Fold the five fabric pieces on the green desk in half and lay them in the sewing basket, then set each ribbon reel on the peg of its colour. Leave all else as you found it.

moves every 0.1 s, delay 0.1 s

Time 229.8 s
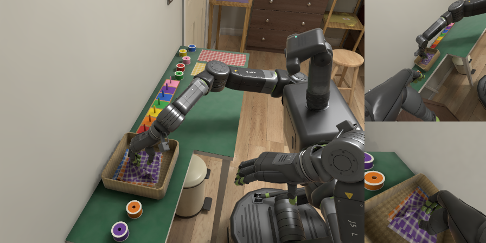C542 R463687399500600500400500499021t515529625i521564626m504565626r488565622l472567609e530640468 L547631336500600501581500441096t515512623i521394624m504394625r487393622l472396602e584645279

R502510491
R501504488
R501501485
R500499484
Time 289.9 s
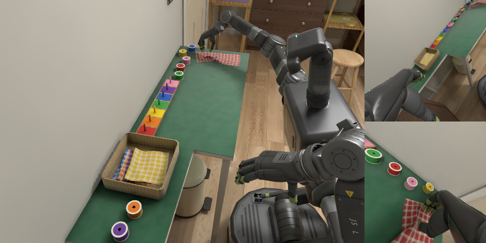C542 R536682609500600500404500527029t515524624i521569625m504569625r487570622l473571609e613651552 L547630336500600500581500441096t515512623i521394624m504394625r487393622l472396602e585645279

R519492492
R514494494
R508496497
hold
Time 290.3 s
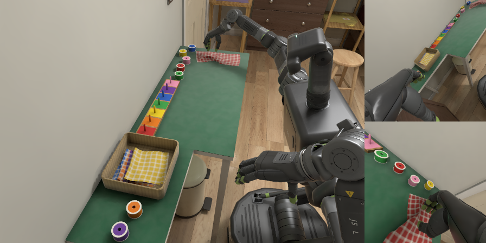C542 R542680607500600500404500527029t515524624i521569625m504569625r487570622l473571609e620652552 L547630336500600500581500441096t515512623i521394624m504394625r487393622l472396602e585645279

hold
hold
R497501498t500502500i500497500m500497500r500497500l500497500
R494503497t500504500i500495500m500495500r500495500l500495500
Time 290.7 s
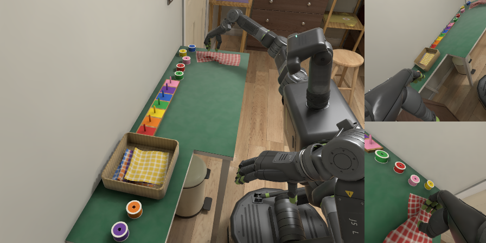C542 R542680607500600500404500527029t515525624i521568625m504568625r487569622l473571609e619652552 L547630336500600500581500441096t515512623i521394624m504394625r487393622l472396602e585645279

R490505496i500496500
R487507495t500504499i500497499m500499499
R484510494t501516496i500491498m500496499
R485512494t499500500i500499500m500500501
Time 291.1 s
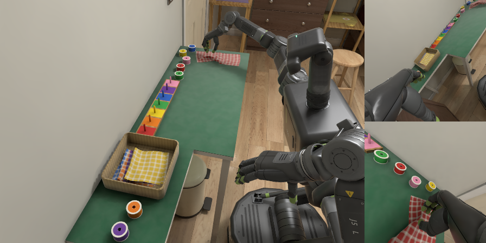C542 R538683605500600500404500526019t515530623i521563625m504564625r487565622l473567609e618652552 L547630336500600500581500441096t515512623i521394624m504394625r487393622l472396602e585645279

R488513495t501508498i500495499m500497500
R493514497t499493502i500505501m500502500
R497513498m500501500
R499510499
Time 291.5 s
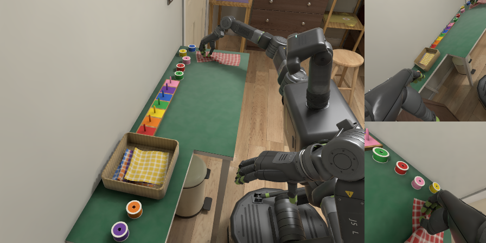C542 R533689604500600500404500526016t515532624i521563625m504564625r487565622l473567609e616652552 L547630336500600500581500441096t515512623i521394624m504394625r487393622l472396602e585645279

R500508499
R501506499
R501505499
R500503499
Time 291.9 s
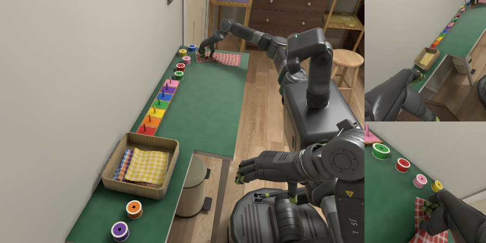C542 R533692604500600500404500526019t515530624i521564625m504564625r487565622l473567609e617652552 L547630336500600500581500441096t515512623i521394624m504394625r487393622l472396602e585645279

R499501499500501500500
R497499498500503500500
R495499496500505500500
R494499495500506500500
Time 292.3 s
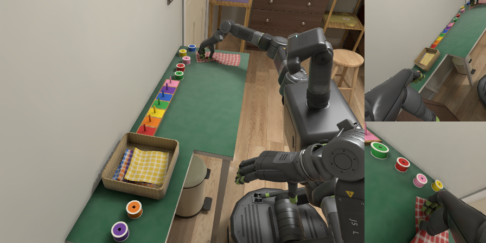C542 R532693603500600500405500530019t515529624i521564625m504564625r487565622l473567609e617652552 L547630336500600500581500441096t515512623i521394624m504394625r487393622l472396602e585645279

R493499495500507500500
R492499494500508500500
R491499494500508500500
R492499494500508500500
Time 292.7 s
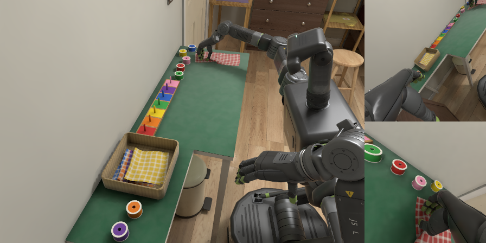C542 R529693601500600500408500540019t515529624i521564625m504564625r487565622l473567609e617652552 L547631336500600500581500441096t515512623i521394624m504394625r487393622l472396602e585645279

R493499494500508500500
R494499495500507500500
R494499496501505500500
R496499497501504500500
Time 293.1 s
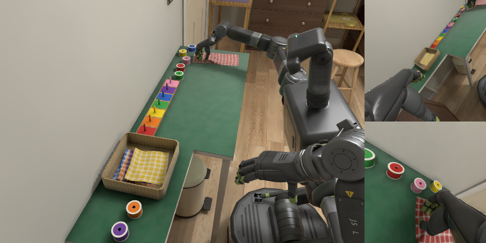C542 R527693600500600500412500548019t515529624i521564625m504564625r487565622l473567609e616652552 L547631336500600500581500441096t515512623i521394624m504394625r487393622l472396602e585645279

Ri501501501
R499499499
hold
hold
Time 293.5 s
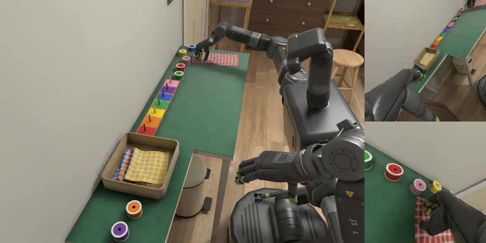C542 R526693599500600500413500550019t515529624i522564626m504564625r487565622l473567609e616652552 L547630336500600500581500441096t515512623i521394624m504394625r487393622l472396602e585645279

Ri500502500
R501497499t500495500i500508500m500506500r500505500l500506500
R501493499t500490500i499514499m500510500r500510500l500510500
R502487500i499513499m500509500
R503482501i500504500
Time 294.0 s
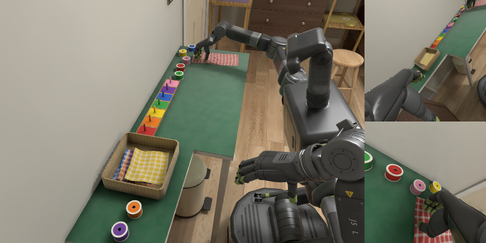C542 R526691599500600500413500550038t514521624i521576625m504573625r487573622l472575610e616652552 L547631336500600500581500441096t515512623i521394624m504394625r487393622l472396602e585645279

R507480502500499500500i500499500
R511483503500496500500i500497500
R515488505500492500500
R517493506500490500500
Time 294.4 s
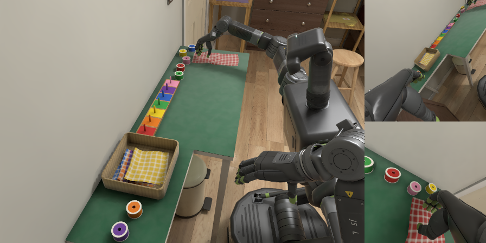C542 R530685601500600500411500545040t514519624i521575625m504574625r487575622l472576609e617652552 L547631336500600500581500441096t515512623i521394624m504394625r487393622l472396602e585645279

R520496508500489500500
R521497508500488500500
R521497508500488500500
R521497507500488500500
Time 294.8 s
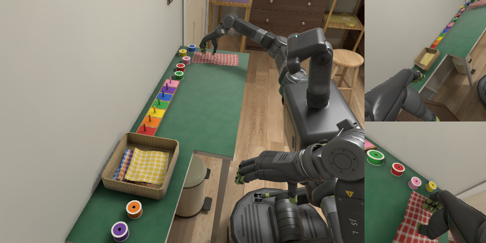C542 R538684604500600500405500530040t514519624i521574625m504574625r487575622l472576609e620652552 L547630336500600500581500441096t515512623i521394624m504394625r487393622l472396602e585645279

R520499507500489500500
R518501506500489500500
R514506505500492500500
R510512503e504504500
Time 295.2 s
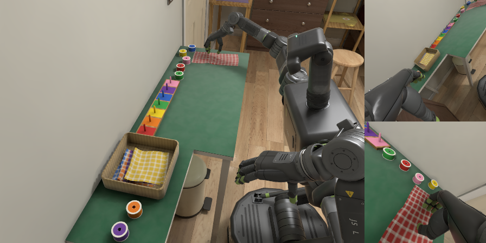C542 R544684607500600500402500518040t514519624i521574625m504574625r487575622l472576609e621652552 L547630336500600500581500441096t515512623i521394624m504394625r487393622l472396602e585645279

R506516502e505506500
R503514501 Le501500500
R502510500
R502508500
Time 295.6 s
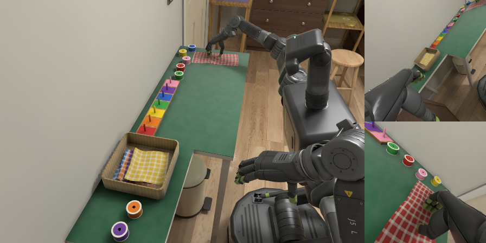C542 R546690608500600500401500516040t514519624i521574625m504574625r487575622l472576609e623653551 L547630336500600500581500441096t515512623i521394624m504394625r487393622l472396602e584645279

R501507499
R499504499
R499502499
R500500499
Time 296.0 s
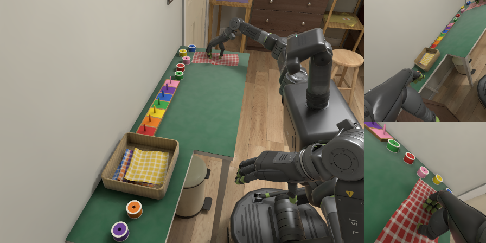C542 R547693608500600500401500516040t514519624i521574625m504574625r487575622l472576609e623653551 L547631336500600500581500441096t515512623i521394624m504394625r487393622l472396602e585645279

Rt501500500
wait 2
Rt502513501i500491501m500489501r500489500l500490500
hold
Ri500490500m500488500
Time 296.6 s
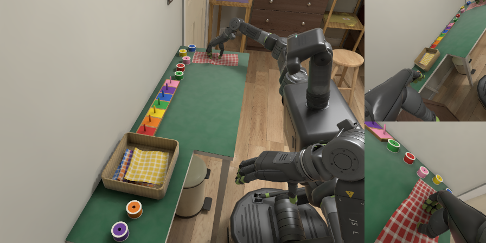C542 R547693608500600500401500516026t515527625i521568626m504567626r487566622l472569610e624653551 L547630336500600500581500441096t515512623i521394624m504394625r487393622l472396602e585645279

Rt501506499i500493499
hold
hold
hold
hold
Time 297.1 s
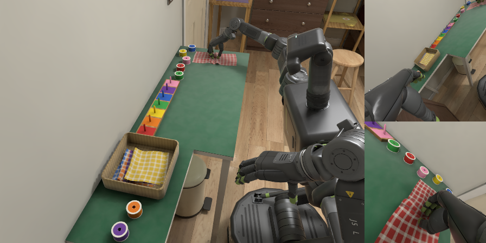C542 R547693608500600500401500516014t516531625i521561625m504560626r487564622l472567609e624653551 L548630336500600500581500441096t515512623i521394624m504394625r487393622l472396602e585645279

hold
R501499499
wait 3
Rt501511499i500489498m501490496r500499500l500498500
hold
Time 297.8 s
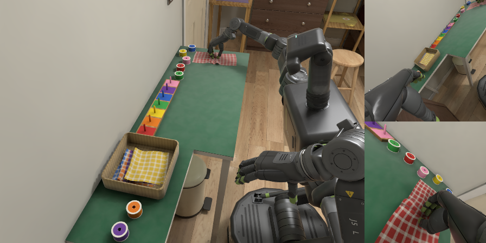C542 R547693608500600500401500516009t517534624i521558625m504558625r487564622l472566609e624653551 L547630336500600500581500441096t515512623i521394624m504394625r487393622l472396602e585645279

Ri500491498
Rt501504499m500497499
hold
R500499500
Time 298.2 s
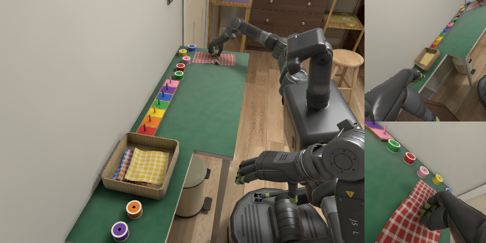C542 R547693608500600500401500516000t517539624i521553624m505551622r487563622l472565609e624653551 L547630336500600500581500441096t515512623i521394624m504394625r487393622l472396602e584645279

hold
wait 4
R500500499
hold
hold
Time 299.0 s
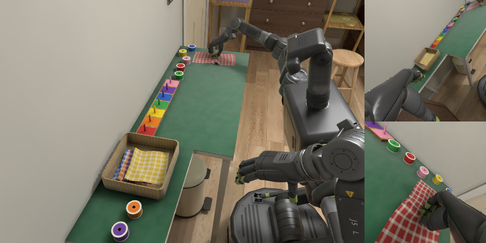C542 R547693608500600500401500516000t517539624i521553624m505551622r487563622l472565609e624653551 L547630336500600500581500441096t515512623i521394624m504394625r487393622l472396602e585645279

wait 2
R500498500
R500495500
R499492499
R499489499
R500486499
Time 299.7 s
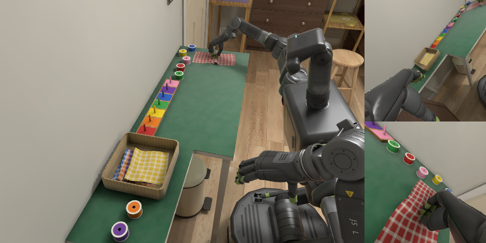C542 R547691608500600500401500516000t517539624i521553624m505551622r487563622l472565609e623653551 L547630336500600500581500441096t515512623i521394624m504394625r487393622l472396602e585645279

R500484499
R500482499
R500483499
R500488499
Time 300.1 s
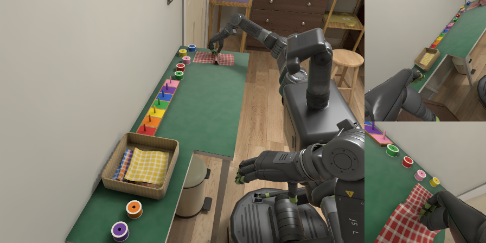C542 R547685608500600500401500516000t517539624i521553624m505551622r487563622l472565609e622653551 L547630336500600500581500441096t515512623i521394624m504394625r487393622l472396602e585645279

hold
hold
hold
hold
R500493499
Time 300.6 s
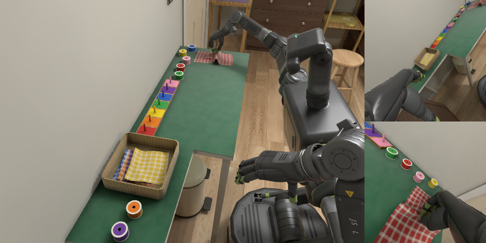C542 R547683608500600500401500516000t517539624i521553624m505551622r487563622l472565609e622653552 L547630336500600500581500441096t515512623i521394624m504394625r487393622l472396602e584645279

R500488499
R500482499
R500479499
R500475499
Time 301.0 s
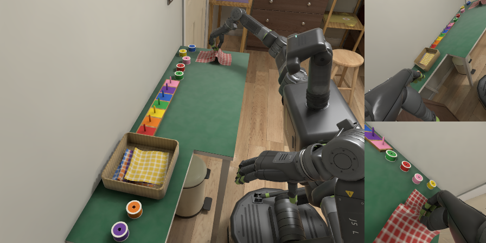C542 R547678608500600500401500516000t517539624i521553624m505551622r487563622l472565609e620652552 L547630336500600500581500441096t515512623i521394624m504394625r487393622l472396602e584645279

R500472499
R500471498
R500471496
R500471494
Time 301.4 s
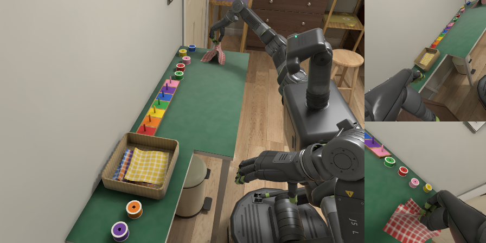C542 R547667607500600500401500516000t517539624i521553624m505551622r487563622l472565609e615650552 L547630336500600500581500441096t515512623i521394624m504394625r487393622l472396602e585645279

R500472493
R499473492
R499476492
R499481493
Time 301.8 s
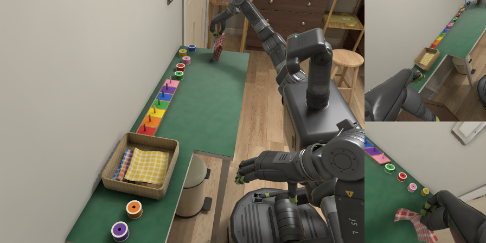C542 R547657605500600500401500516000t517539624i521553624m505550622r487563622l472565609e611648552 L547630336500600500581500441096t515512623i521394624m504394625r487393622l472396602e585645279

R500486495
R500491497
hold
hold
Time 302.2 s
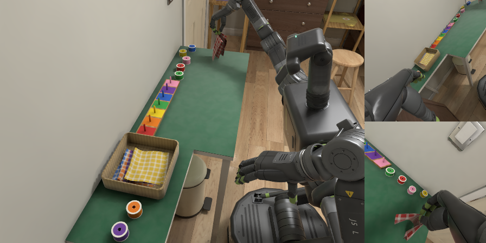C542 R546653603500600500401500516000t517539624i521553624m505550622r487563622l472565609e609647552 L547630336500600500581500441096t515512623i521394624m504394625r487393622l472396602e585645279

hold
hold
hold
hold
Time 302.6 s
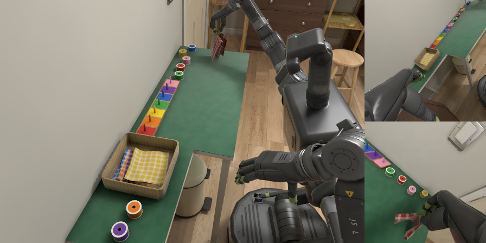C542 R546653603500600500401500516000t517539624i521553624m505550622r487563622l472565609e609647552 L547630336500600500581500441096t515512623i521394624m504394625r487393622l472396602e585645279

hold
hold
hold
hold
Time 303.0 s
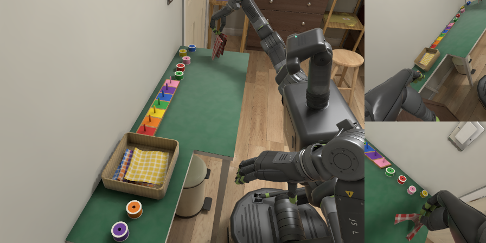C542 R546653603500600500401500516000t517539624i521553624m505550622r487563622l472565609e609647552 L547630336500600500581500441096t515512623i521394624m504394625r487393622l472396602e585645279

hold
hold
hold
hold
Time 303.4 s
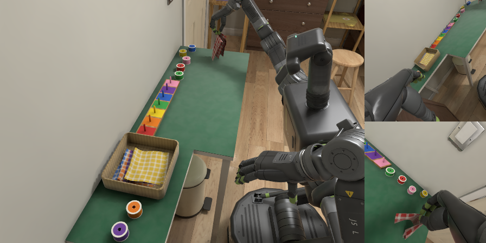C542 R546653603500600500401500516000t517539624i521553624m505550622r487563622l472565609e609647552 L547630336500600500581500441096t515512623i521394624m504394625r487393622l472396602e585645279

hold
hold
hold
hold
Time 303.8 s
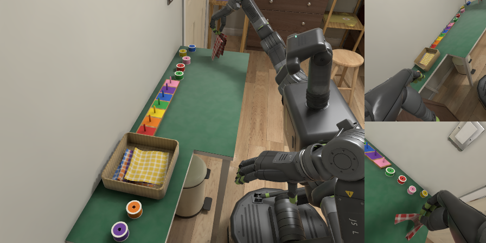C542 R546653603500600500401500516000t517539624i521553624m505550622r487563622l472565609e609647552 L547630336500600500581500441096t515512623i521394624m504394625r487393622l472396602e585645279

hold
R498499491500499500500
R496498482
R493498472500498500500
R491498465
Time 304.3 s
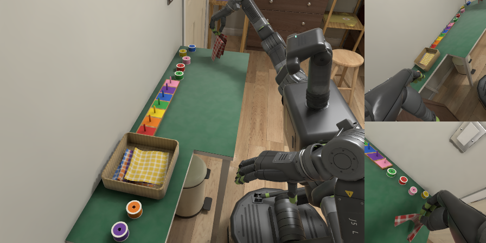C542 R545653599500600500401500515000t517539624i521553624m505550622r487563622l472565609e613649552 L547630336500600500581500441096t515512623i521394624m504394625r487393622l472396602e584645279

R489498458500498501500
R488498454500498501500
R488498453499497500500
R487498452499497500500
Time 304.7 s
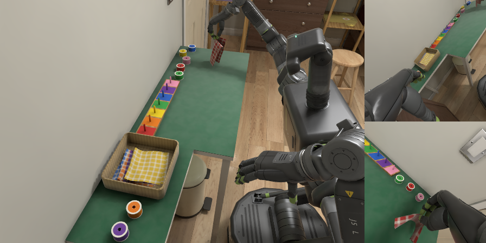C542 R541653583500600501401499512000t517539624i521553624m505550622r487563622l472565609e619651552 L547630336500600500581500441096t515512623i521394624m504394625r487393622l472396602e584645279

R487498452499497500500
R487498452
R487497453500497500500
R487498453500497500500
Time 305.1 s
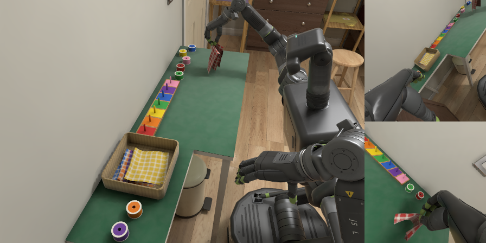C542 R536653564500600500400500509000t517539624i521553624m505550622r487563622l472565609e620651552 L547631336500600500581500441096t515512623i521394624m504394625r487393622l472396602e584645279

R487498453499497500500
R487498452499498500500
R488498453500497500500
R488498453500497500500
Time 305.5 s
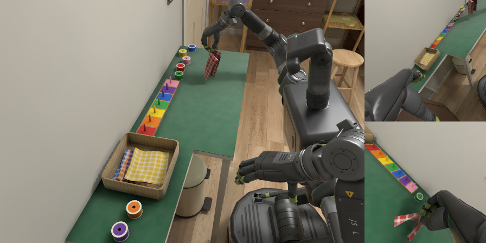C542 R531652546500600500400500506000t517539624i521553624m505550622r487563622l472565609e616650552 L547631336500600500581500441096t515512623i521394624m504394625r487393622l472396602e584645279

R488499453
R488499453499498500500
R489499453499497500500e478493499
R489498453500497500500e478491498 Le500501501
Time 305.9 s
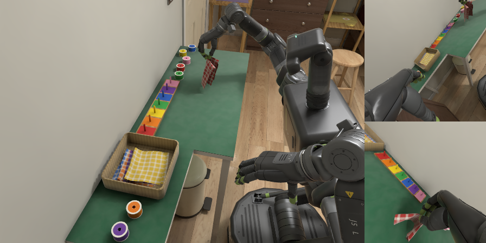C542 R526652527500600500400500502000t517539624i521553624m505550622r487563622l472565609e608649552 L547631336500600500581500441096t515512623i521394624m504394625r487393622l472396602e585645279

R489498452500497500500e474490497
R490499453500498500500e471490497
R490499453499497500500e470490496
R491499453500496500500e470490494
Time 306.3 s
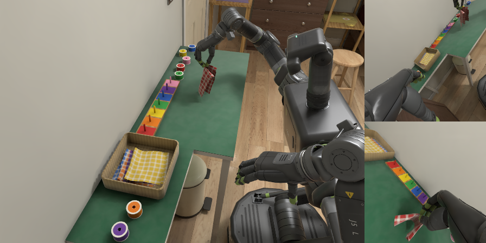C542 R522652511500600500400500499000t517539624i521553624m505550622r487563622l472565609e600645551 L547631336500600500581500441096t515512623i521394624m504394625r487393622l472396602e584645279

R491499453500495500500e466489491
R491499453500496500500e466488489
R492500452499496500500e465489487
R492500452499496501500e465487484
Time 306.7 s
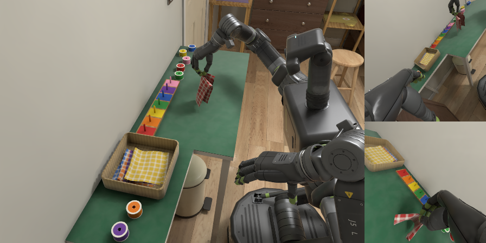C542 R519652492500600501400500493000t517539624i521553624m505550622r487563622l472565609e587641548 L547631336500600500581500441096t515512623i521394624m504394625r487393622l472396602e584645279

R492500453500496501500
R493499453500495500500
R493499453500495500500
R493499453499496500500
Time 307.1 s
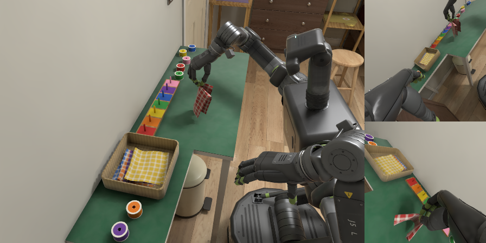C542 R515652473500600501401500487000t517539624i521553624m505550622r487563622l472565609e572636540 L547631336500600500581500441096t515512623i521394624m504394625r487393622l472396602e584645279

R493500453499496500500
R493500453499496500500e469486470
R494500453500496501500
R494499453500496501500
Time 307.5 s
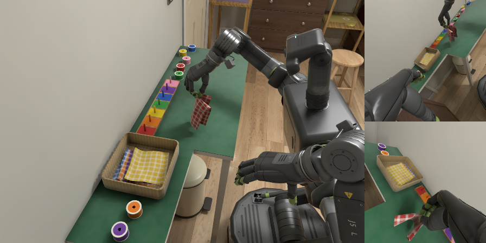C542 R512653451500600500402500481000t517539624i521553624m505550622r487563622l472565609e556630526 L547631336500600500581500441096t515512623i521394624m504394625r487393622l472396602e584645279

R494500453500496500500
R493500454499496500500
R493499453499496501500
R493499453500496501500e479491460
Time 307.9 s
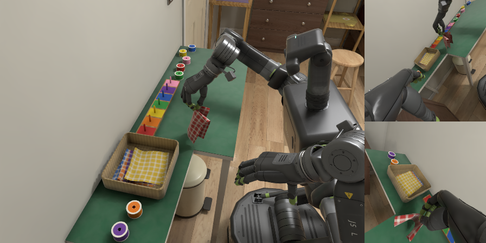C542 R509653432500600500403500476000t517539624i521553624m505550622r487563622l472565609e545627512 L547631335500600500581500441096t515512623i521394624m504394625r487393622l472396602e584645279

R493500453500496500500e482491461
R493500454499496500500
R494500454499496501500
R494499454500496501500
